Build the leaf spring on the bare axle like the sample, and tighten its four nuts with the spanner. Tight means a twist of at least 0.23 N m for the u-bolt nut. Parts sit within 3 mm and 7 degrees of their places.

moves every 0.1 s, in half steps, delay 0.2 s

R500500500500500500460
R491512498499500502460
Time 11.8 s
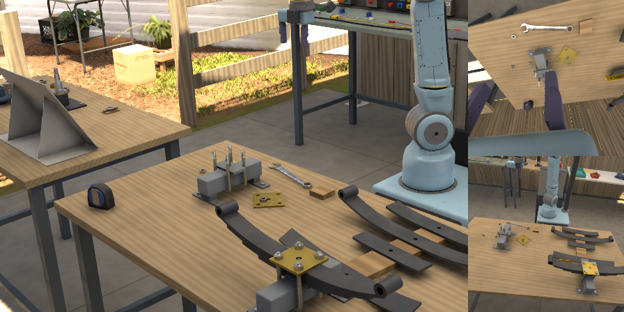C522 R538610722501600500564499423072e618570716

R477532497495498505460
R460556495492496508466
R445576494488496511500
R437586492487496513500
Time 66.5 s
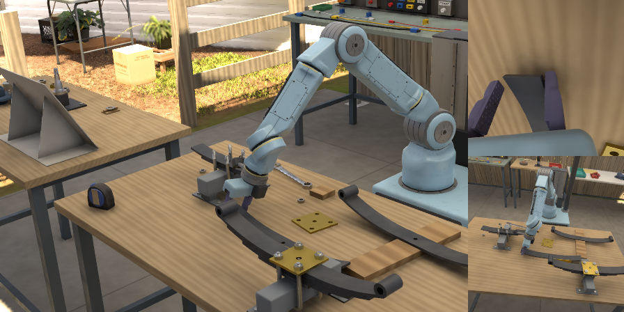C522 R490698655464593507573523565054e561598685

R507460486494530501503
R511482475490556502503
R514498462486576501503
R519500457484588502500
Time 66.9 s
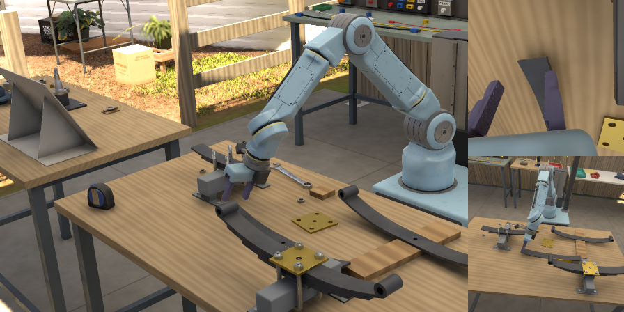C522 R491690653465593510582525551054e566596682

R521500456482596504500
R520500454482596504500
R521502456482594504500
R520502454482596504500
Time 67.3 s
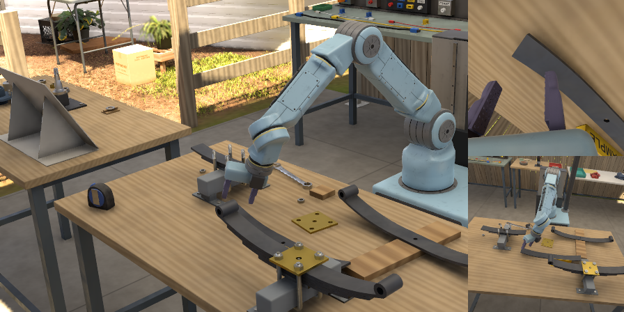C522 R496690643475595521592530476057e568600670

R522502452482596502500
R520502452482594502500
R520500452482596502500
R520500452482594502500
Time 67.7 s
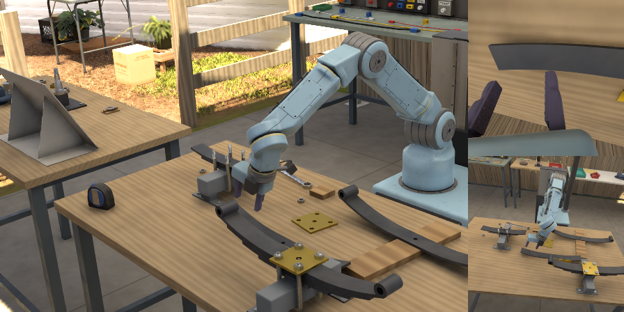C522 R500690632488597522551525418057e569606661

R520500452482594504500
R520502452482596504500
R519500450482596502500
R517500451482594502500
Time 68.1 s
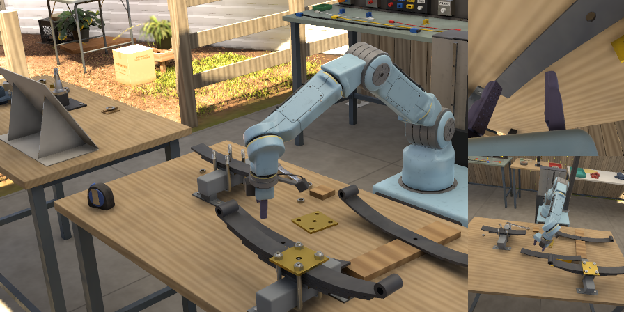C522 R504690623497599515491515401057e571611655

R516502455484584504500
R514506462486570503500
R509514475490550502500
R504520489494526501500
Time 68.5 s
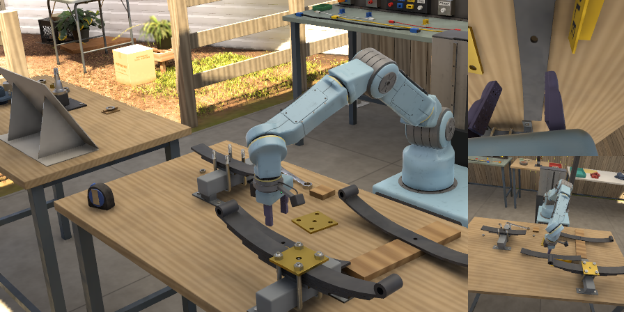C522 R508690613500600503432503427057e574613650

R501518496
hold
R500502500500500500500
hold
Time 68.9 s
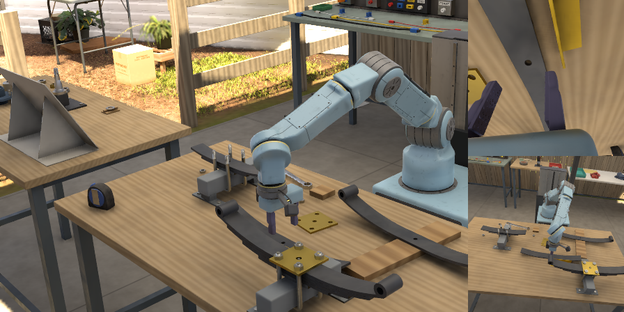C522 R508694610500600500420500440057e575614648

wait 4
R499500502
hold
R500500500
hold
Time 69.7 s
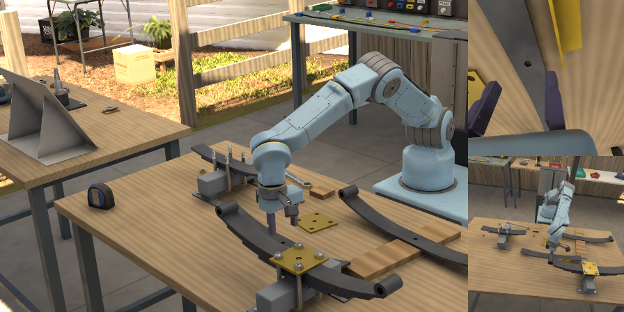C522 R508694611500600500420500440057e575614649

R500504500
R500516498
R500530498
R501536498500498498500
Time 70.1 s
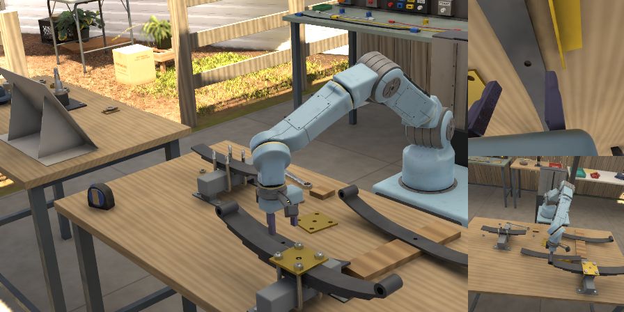C522 R508695610500600500420500440057e574615648

R501536498
R504528501
R505520503
hold
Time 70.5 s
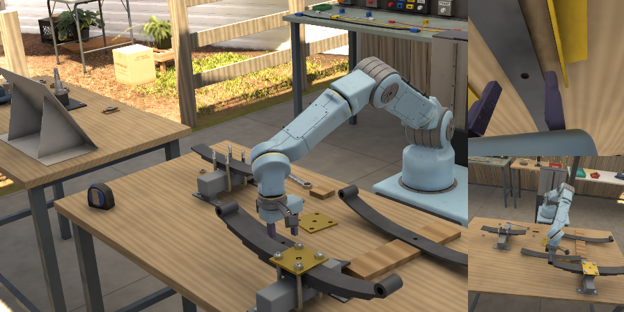C522 R508702610500600500420500440057e573617647

R502502500
hold
R500500500500500500460
R498500500500500500460
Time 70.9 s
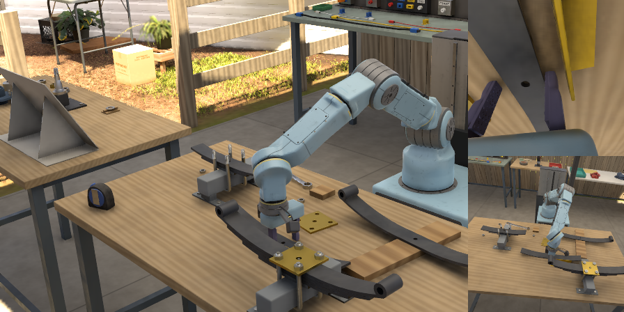C522 R509704610500600500420500440057e573617647

R500500500500500500460
R500500500500500500460
R500500498500500500460
R500500500500500500490
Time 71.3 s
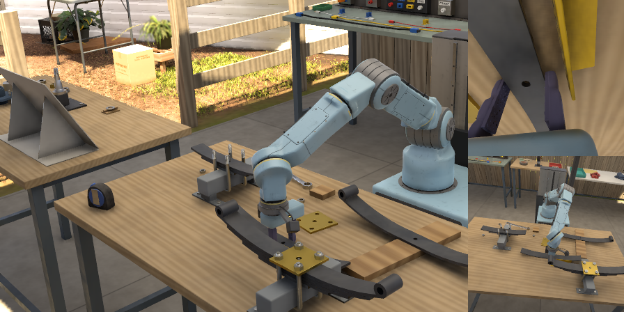C522 R509704611501600500420500440044e573618647

R500500500500500502490
R500500500500500500490
R500490500
R500470500
